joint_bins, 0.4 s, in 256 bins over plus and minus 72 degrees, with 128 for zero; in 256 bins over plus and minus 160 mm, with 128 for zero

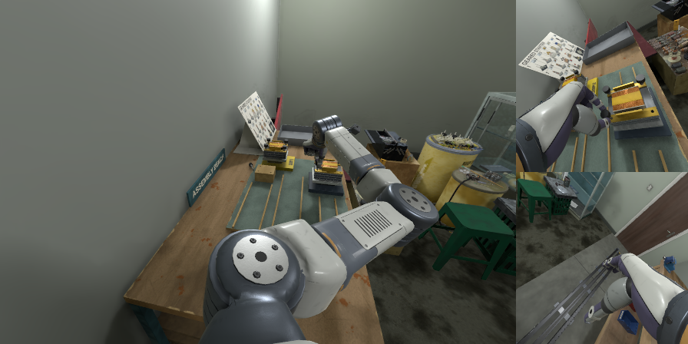R joints 97 15 -73 83 -120 94 -117, 625 1 272, 0 0 -100, 100 0 0, 96, tips 15 -12 123, 21 106 124, 4 106 125, -13 107 122, -28 104 102. L joints 79 22 79 79 -63 -62 -10, 388 800 141, 12 8 -99, -3 -100 -8, 6, tips 14 -32 125, 15 -60 126, 7 -45 63, -10 -43 56, -22 -42 51. Torso joints 666. Base. Head 83 31. Camera 61 89 550, 10 85 -52, 99 -12 0

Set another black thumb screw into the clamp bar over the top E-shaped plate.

128 128 128 128 128 128 128 255 128 128 128 128 128 128 128 128 128 128 128 128 128 128 128 127 128 129 128 129 129 128 0 128 128 128 128 128 128 128 128 128 128 128 128 128 128 128 128 128 128 128 128 128
